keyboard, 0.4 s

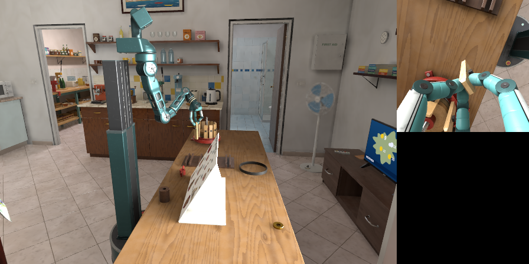R -16 442 1765, 7 98 -17, -93 13 34, 5, tips 0 -6 147, 16 9 152, -6 3 148. Base. Camera 635, 0 28 96, 100 0 0

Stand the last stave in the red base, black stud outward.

> d22 f8 w91 q11 z24
